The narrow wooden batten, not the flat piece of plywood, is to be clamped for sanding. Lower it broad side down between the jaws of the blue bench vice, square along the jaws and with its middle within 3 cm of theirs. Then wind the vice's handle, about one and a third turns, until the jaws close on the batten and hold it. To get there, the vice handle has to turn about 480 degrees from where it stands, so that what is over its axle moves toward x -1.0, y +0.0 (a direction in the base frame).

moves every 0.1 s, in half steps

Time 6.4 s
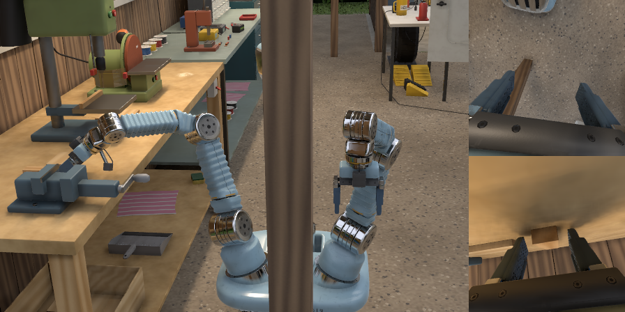C520 R351676716422562513484500401062e464656750 L569674616500600500599500484094e597655679

hold
R501494503500500500460
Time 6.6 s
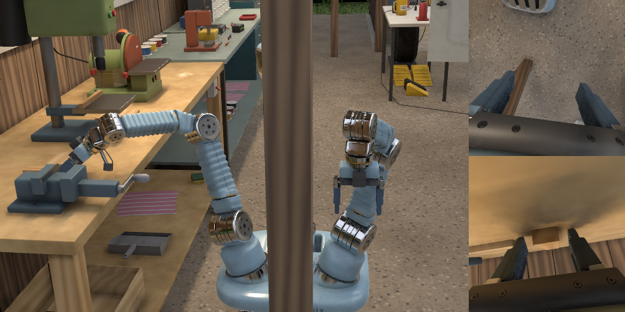C520 R352676716422562513484500401061e464656750 L569674616500600500599500484094e597655679

R502496501500500500460
R502496501500500500460
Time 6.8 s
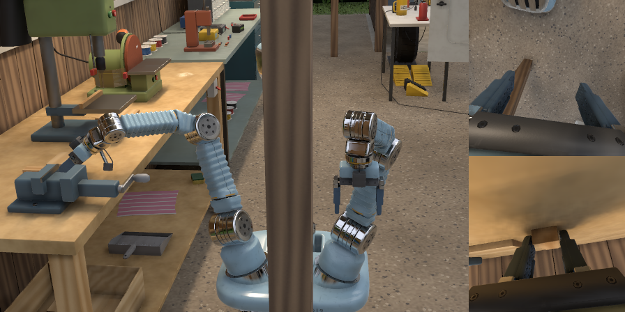C520 R351676716422562513484500401033e464656750 L569674616500600500599500484094e597655679

R502496501500500500461
hold
hold
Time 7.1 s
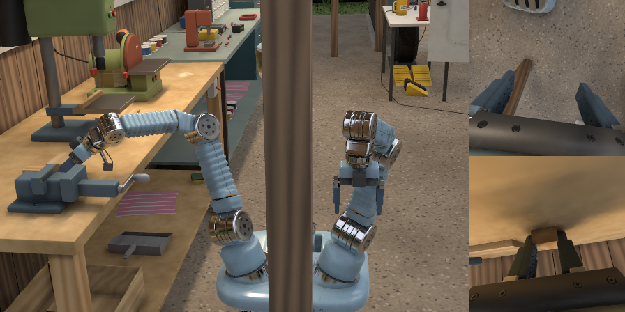C520 R351676716422562513484500401033e464656749 L569674616500600500599500484094e597655679

hold
hold
R503470499500500504500 L481498510491508496500
